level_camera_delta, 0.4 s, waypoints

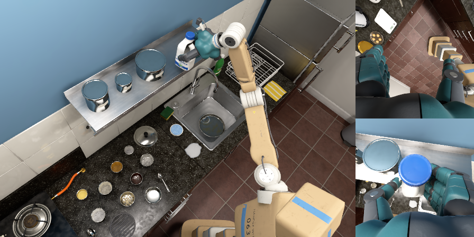R 152 829 858, -53 76 38, 60 1 80, 63, tips 0 -50 180, 43 39 184, 14 39 184, -14 39 184, -43 39 184. L 171 881 -511, 0 100 0, 1 0 100, 156, tips 0 97 180, 43 -93 183, 14 -93 183, -14 -93 183, -43 -93 183. Camera 1616, 10 85 51, 99 -12 0

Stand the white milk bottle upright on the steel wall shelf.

R510504578502512499485t500528493i500487497m500487497r500487497l500487497 L500500500500500500500
